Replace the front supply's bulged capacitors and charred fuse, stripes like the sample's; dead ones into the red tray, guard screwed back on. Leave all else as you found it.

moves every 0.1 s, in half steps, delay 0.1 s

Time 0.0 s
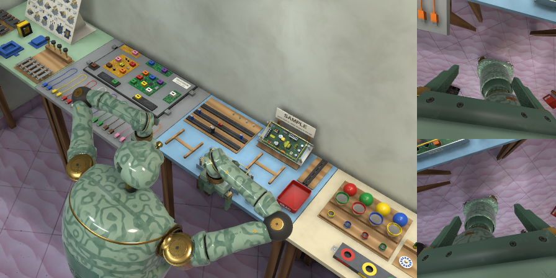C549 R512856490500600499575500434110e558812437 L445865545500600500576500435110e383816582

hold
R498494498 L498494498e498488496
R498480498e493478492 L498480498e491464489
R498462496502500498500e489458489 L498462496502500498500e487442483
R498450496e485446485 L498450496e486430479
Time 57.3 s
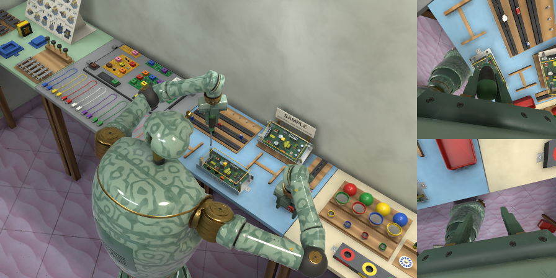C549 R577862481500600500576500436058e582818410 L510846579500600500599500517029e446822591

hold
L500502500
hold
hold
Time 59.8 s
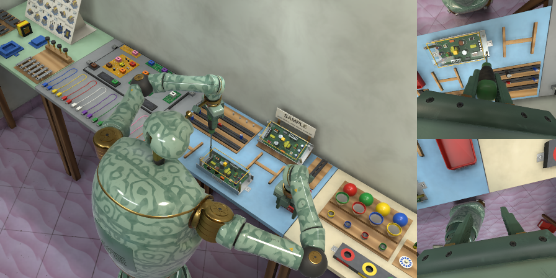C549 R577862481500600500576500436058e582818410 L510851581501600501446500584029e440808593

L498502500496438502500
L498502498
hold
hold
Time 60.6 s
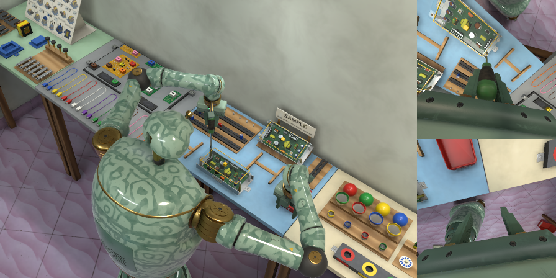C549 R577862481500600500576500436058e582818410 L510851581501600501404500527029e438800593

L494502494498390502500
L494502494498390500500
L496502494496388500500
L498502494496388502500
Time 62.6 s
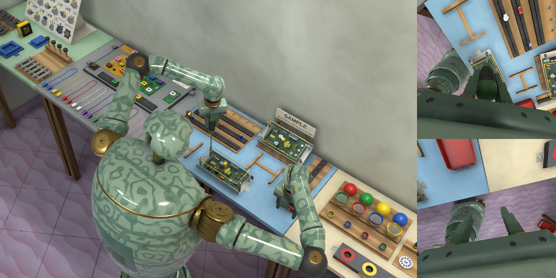C549 R577862481500600500576500436058e582818410 L510850579500600501598500517029e440775584

L498484496498552500500
L496490498500596500500
L494496500500614500500
L494498502500618500500
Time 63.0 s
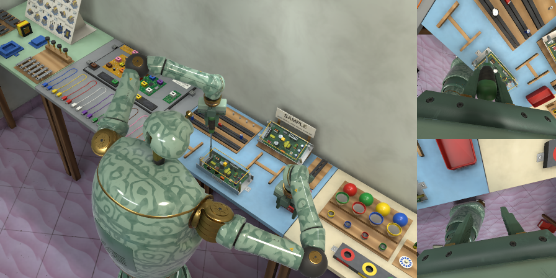C549 R577862481500600500576500436058e582818410 L509848578500600500600500491029e439778586

L496498502502618500500
L498498502502618498500
L498498504500618500500
L498500504500616500500
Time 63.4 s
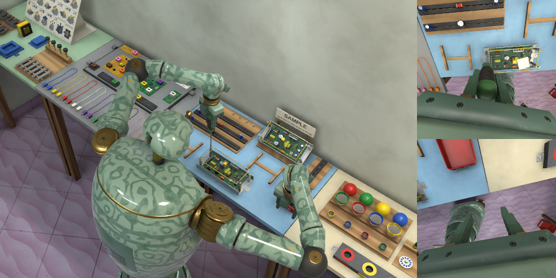C549 R577862481500600500576500436058e582818410 L509848579500600500544500410029e437788590

L500500504500616500500
L500498502502616500500
L500498502502616498500
L502498502500618498500
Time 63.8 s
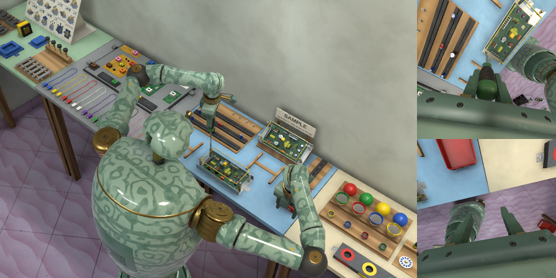C549 R577862481500600500576500436058e582818410 L509848580500600500458500409029e438797592

L502500502500618500500
L504500502502618500500
L504498502502618498500
L504498500502618498500
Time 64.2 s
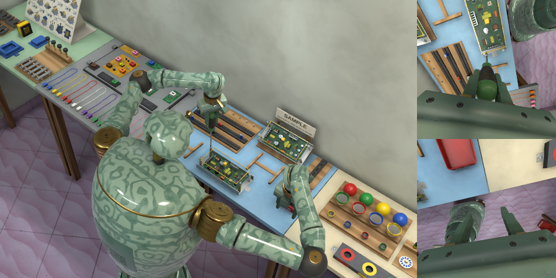C549 R577862481500600500576500436058e582818410 L509848581500600500403500476029e439805593

L502498498500616500500
L502498496500616500500e516542495
L504500496502618500500e514530495
L502500496502616500500e506510498
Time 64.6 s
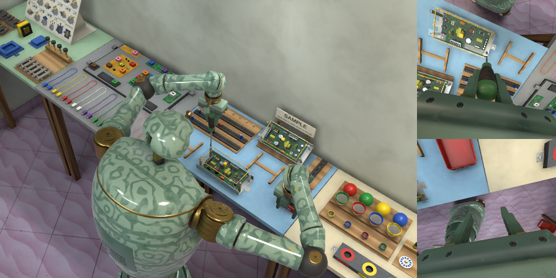C549 R577862481500600500576500436058e582818410 L510848581500600500421500561029e442814593

L500498496500616500500e502500500
L500498496500616498500e500500500
L500498496500616498500e500498500
L498498494500616500500e500500500
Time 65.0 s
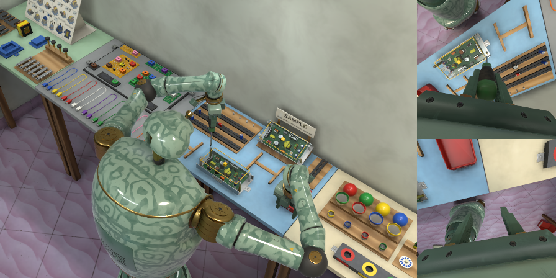C549 R577862481500600500576500436058e582818410 L511848580500600500499500600029e443815592

L496500494500616500500
L496500496500618500500
L496500498500618500500
L496500498502608500500
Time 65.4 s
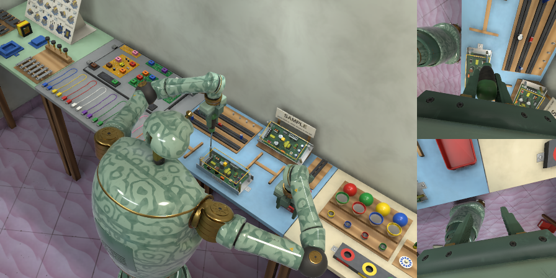C549 R577862481500600500576500436058e582818410 L510848579500600500577500564029e444818592

L498500498502566498500
L500500500500522500500
hold
L500498500500500500500
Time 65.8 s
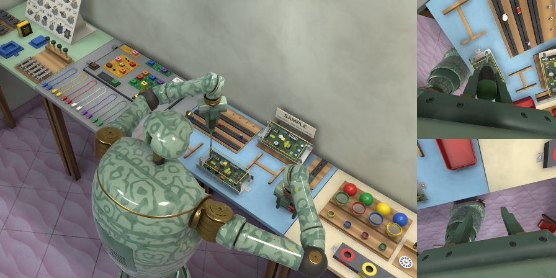C549 R577862481500600500576500436058e582818410 L510848579500600500599500517029e446824590

hold
hold
L498504498
L498508498
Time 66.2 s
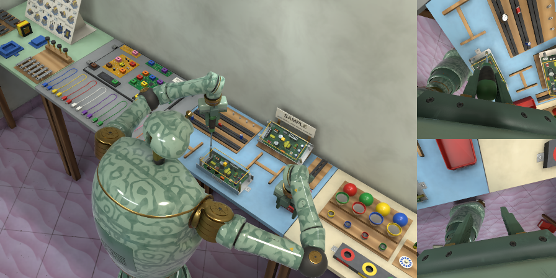C549 R577862481500600500576500436058e582818410 L510848579500600500599500517029e446824590

L498510500
L498512500
L500508498
hold
